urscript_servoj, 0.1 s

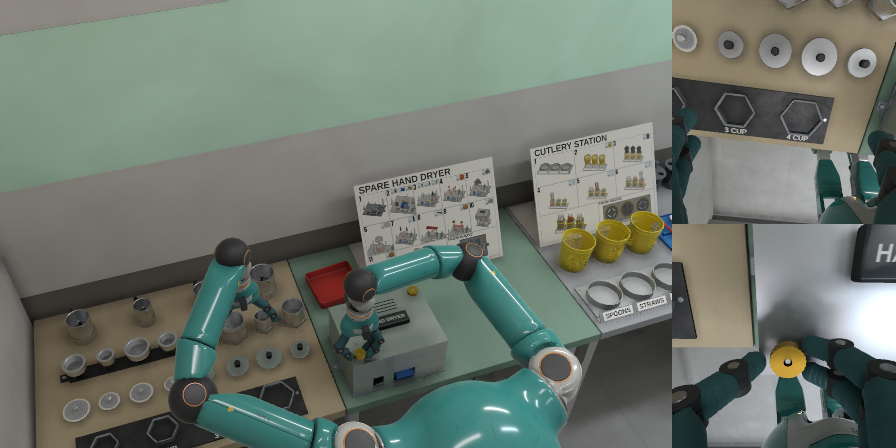R joints 124 26 -61 98 102 -103 -167, 371 87 1001, 0 0 -100, -2 -100 0, 27, tips 0 -22 145, 12 22 146, -12 21 146. L joints 125 86 -70 94 -70 110 -50, 484 328 1085, 0 0 -100, 0 -100 0, 126, tips 0 75 145, 12 -74 147, -12 -74 147. Torso joints 394. Base. Camera -549 521 2346, 68 -28 -68, -39 -92 -1
servoj([2.1639, 0.4597, -1.0675, 1.7113, 1.7805, -1.7952, -2.9225]) # right
rq_move(201) # right
set_thumb([0.000, -0.022, 0.145]) # right
set_index([0.012, 0.022, 0.146]) # right
set_middle([-0.012, 0.021, 0.146]) # right
servoj([2.1806, 1.5071, -1.2270, 1.6425, -1.2160, 1.9149, -0.8672]) # left
rq_move(0) # left
set_thumb([0.000, 0.075, 0.145]) # left
set_index([0.012, -0.074, 0.147]) # left
set_middle([-0.012, -0.074, 0.147]) # left
set_torso([0.394])
set_base([0.000, 0.000, 0.0000])

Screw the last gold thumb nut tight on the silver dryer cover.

servoj([2.1644, 0.4597, -1.0684, 1.7116, 1.7807, -1.7943, -2.9141]) # right
rq_move(214) # right
set_thumb([0.000, -0.019, 0.145]) # right
set_index([0.012, 0.017, 0.146]) # right
set_middle([-0.012, 0.018, 0.146]) # right
